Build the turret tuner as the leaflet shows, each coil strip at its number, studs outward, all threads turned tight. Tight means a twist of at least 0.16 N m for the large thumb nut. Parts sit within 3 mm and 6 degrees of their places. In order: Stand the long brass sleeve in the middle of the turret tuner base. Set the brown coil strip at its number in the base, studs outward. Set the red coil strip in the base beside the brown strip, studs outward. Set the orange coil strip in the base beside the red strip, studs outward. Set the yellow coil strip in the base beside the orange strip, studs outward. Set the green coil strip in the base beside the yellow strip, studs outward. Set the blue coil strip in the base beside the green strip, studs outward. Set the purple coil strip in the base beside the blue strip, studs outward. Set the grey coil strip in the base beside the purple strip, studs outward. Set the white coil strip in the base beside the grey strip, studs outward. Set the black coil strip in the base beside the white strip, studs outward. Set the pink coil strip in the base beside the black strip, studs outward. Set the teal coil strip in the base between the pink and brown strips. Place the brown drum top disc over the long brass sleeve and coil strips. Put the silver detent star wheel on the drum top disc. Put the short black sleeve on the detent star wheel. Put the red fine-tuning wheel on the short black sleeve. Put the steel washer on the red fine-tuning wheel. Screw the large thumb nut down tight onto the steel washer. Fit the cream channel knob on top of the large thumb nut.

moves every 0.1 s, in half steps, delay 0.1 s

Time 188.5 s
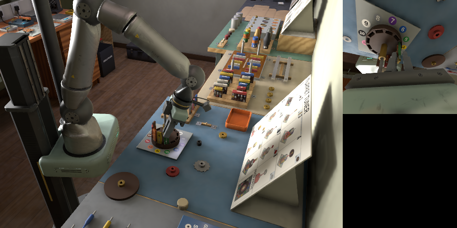C535 R491659448463593497509500400014e438556468

R518448507500518500500
R537438517500534500500
R555460539500550500500
R564494560500562500500
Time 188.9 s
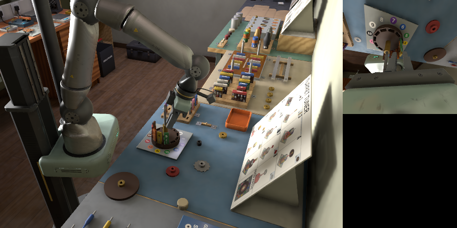C535 R495648450463593502496500400014e437555468

R557510576500568500500
R541508583500574500500
R530508585500576500500
R527510585501576499503
